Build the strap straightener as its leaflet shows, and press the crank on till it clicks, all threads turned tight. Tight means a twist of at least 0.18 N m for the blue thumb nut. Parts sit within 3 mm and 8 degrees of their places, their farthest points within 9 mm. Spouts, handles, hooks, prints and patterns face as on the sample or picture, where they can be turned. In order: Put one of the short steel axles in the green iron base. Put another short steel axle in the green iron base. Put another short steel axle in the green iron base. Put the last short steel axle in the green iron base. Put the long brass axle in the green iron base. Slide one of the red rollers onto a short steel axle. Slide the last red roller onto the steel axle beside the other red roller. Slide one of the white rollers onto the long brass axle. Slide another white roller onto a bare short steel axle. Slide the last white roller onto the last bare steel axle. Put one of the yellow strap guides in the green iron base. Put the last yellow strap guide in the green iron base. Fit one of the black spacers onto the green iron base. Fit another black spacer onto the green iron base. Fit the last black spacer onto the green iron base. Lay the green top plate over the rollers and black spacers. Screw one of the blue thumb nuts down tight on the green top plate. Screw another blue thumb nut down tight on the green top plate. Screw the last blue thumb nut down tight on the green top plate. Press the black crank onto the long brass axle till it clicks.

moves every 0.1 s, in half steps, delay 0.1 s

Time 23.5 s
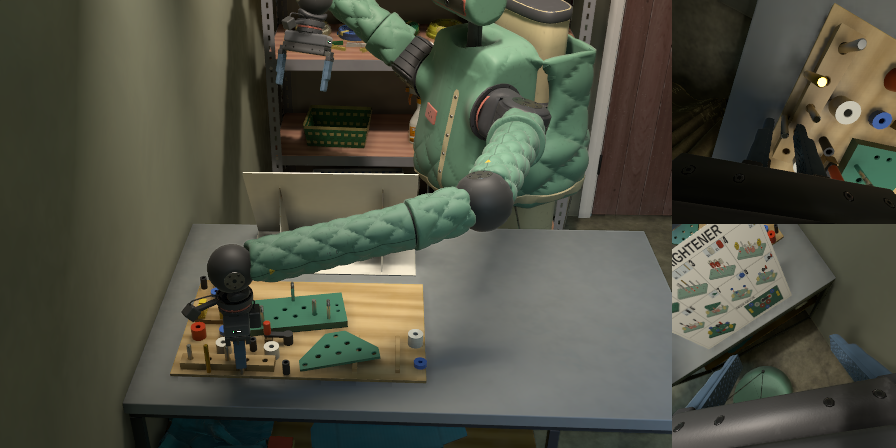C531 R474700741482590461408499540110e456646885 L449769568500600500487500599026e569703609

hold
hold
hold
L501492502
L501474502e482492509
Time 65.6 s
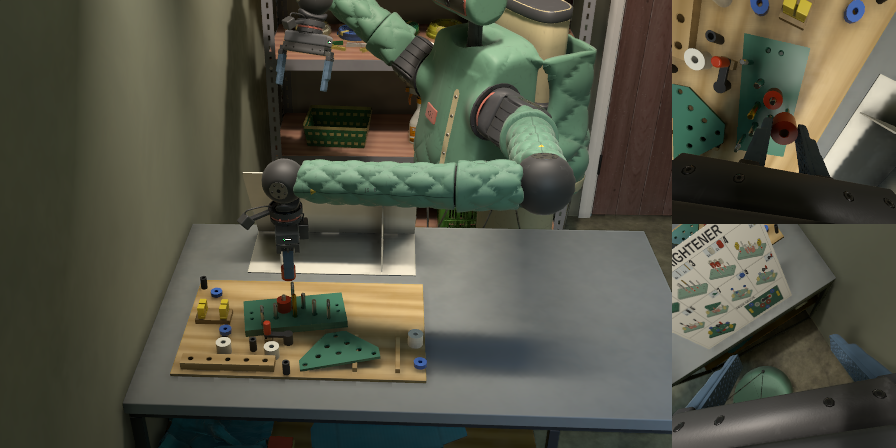C531 R474700741482590461408499540110e456646885 L473752619499600500490500599030e597692606

L528522487499498498500e512514496
L510530497499498498500
L501524502500498500500
L500512503
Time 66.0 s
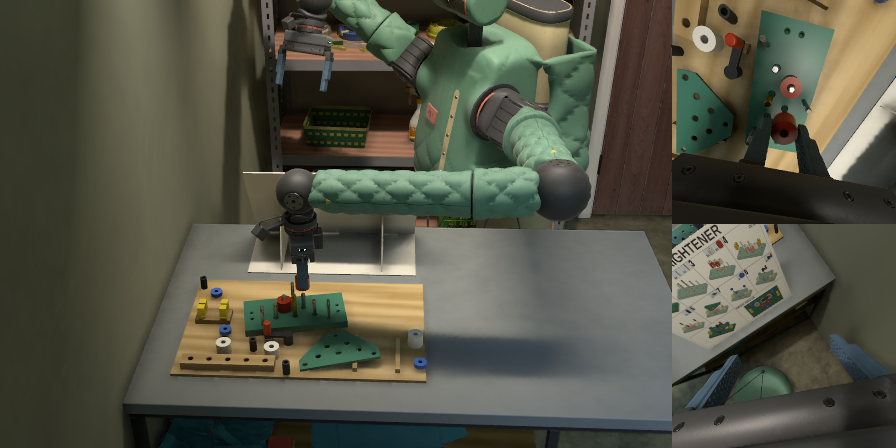C531 R474700741482590461408499540110e456646885 L478758615500600500488500599030e604695604

L502504503
L502498503
hold
hold
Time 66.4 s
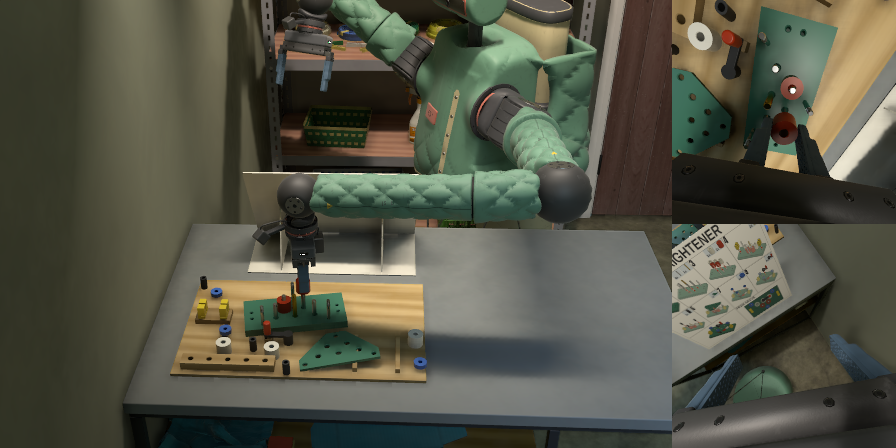C531 R474700741482590461408499540110e456646885 L478759615500600500488500599030e604696604

hold
hold
L500496503
L498496504
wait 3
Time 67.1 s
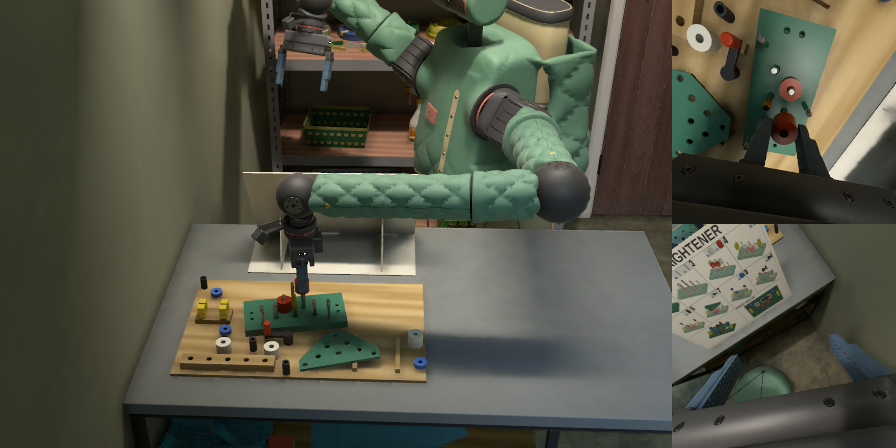C531 R474700741482590461408499540110e456646885 L477759616500600500488500599030e604696604

L502502503
L504508502
L504514502
L502520503
L501534504
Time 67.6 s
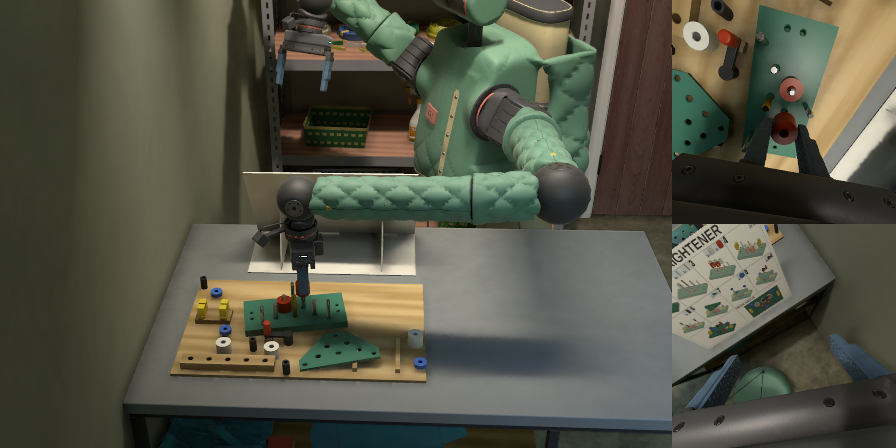C531 R474700741482590461408499540110e456646885 L478761616500600500488500599030e604697604

L500546503e482510499
L501538502e484508499
L501520502
L501506502
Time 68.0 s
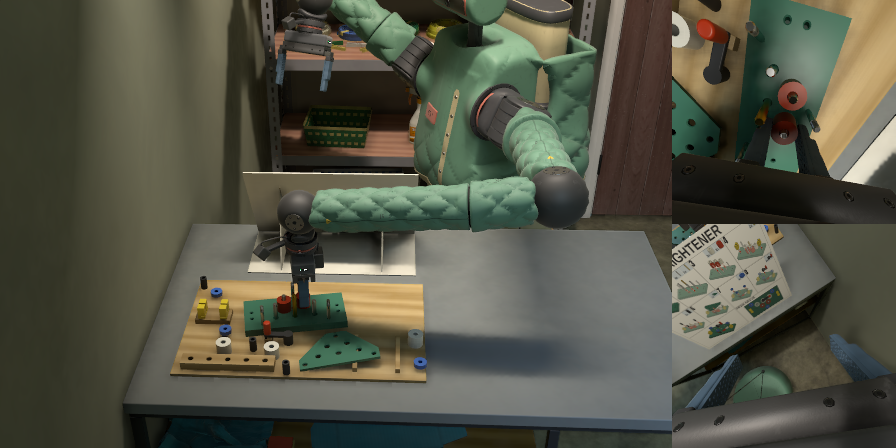C531 R474700741482590461408499540110e456646885 L478770616500600500488500599030e603699604

hold
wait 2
L501498502500500500510
L501498502500500500504
L501486502
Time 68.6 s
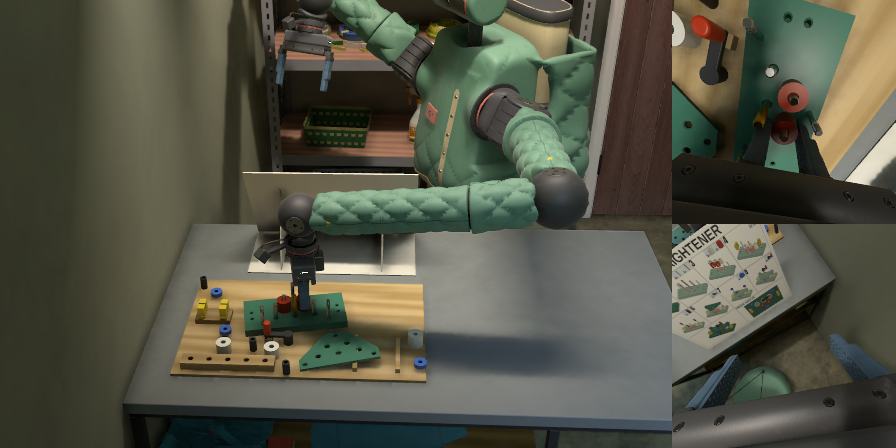C531 R474700741482590461408499540110e456646885 L478770616500600500488500599030e603699604

L501464502
L500440503500498500500
L501428504500494500500
L500430500500486500500e489476506
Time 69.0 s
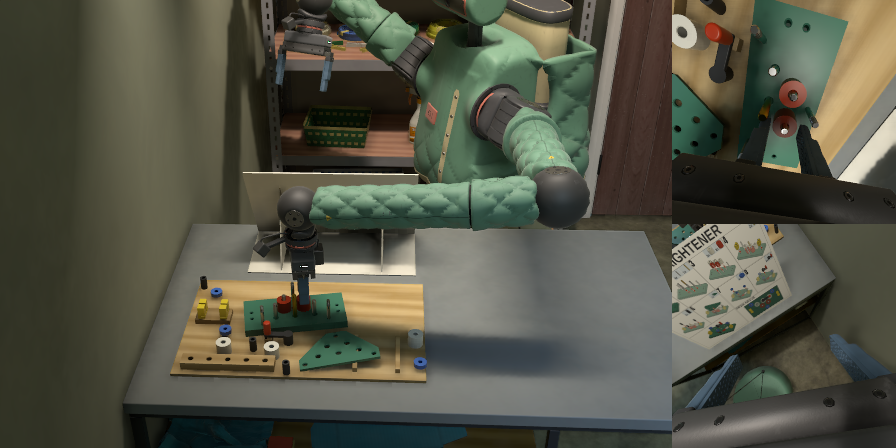C531 R474700741482590461408499540110e456646885 L478765615500600500487500599034e604698604

L496444491500476500500
L492466479500468500500
L485486466500464500500
L483502458499462498509
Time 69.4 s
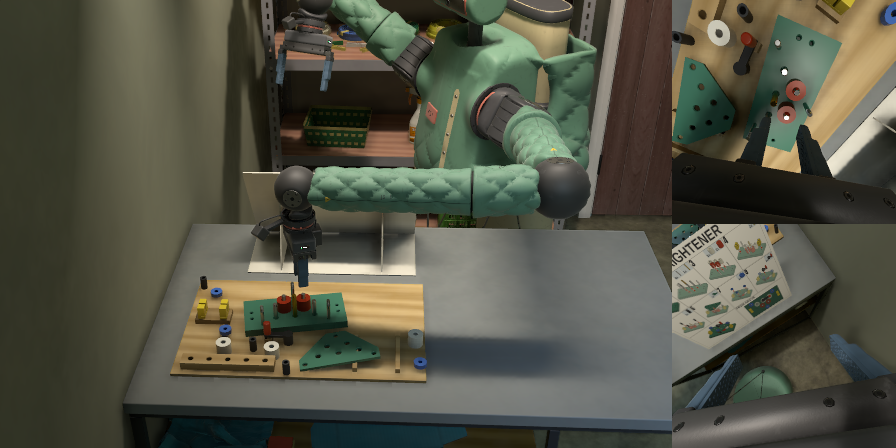C531 R474700741482590461408499540110e456646885 L477753613500600500472500596034e603694605

L481508454499462498500
L481508454498462501500e468498504
L480508457498464501500e466494505
L482508459498464501500
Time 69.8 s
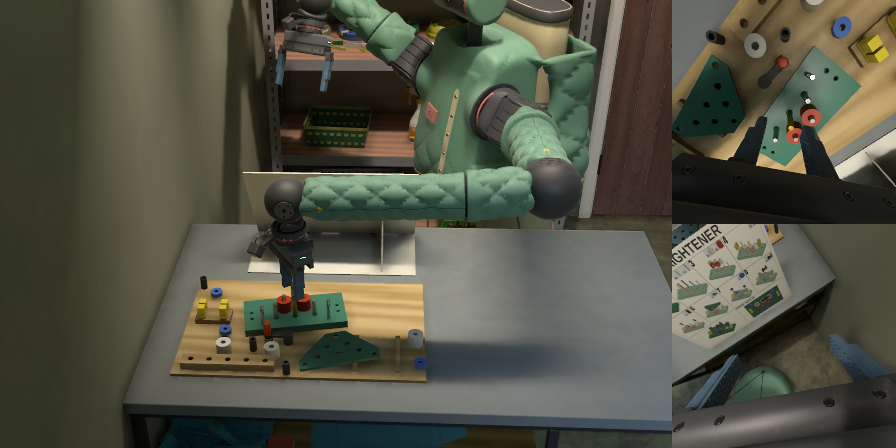C531 R474700740482590461408499540110e456646885 L473755604500600500447500585043e599694605

L480508457500464500500
L481512454500462500500
L479512456498462501500
L480510457498462501500
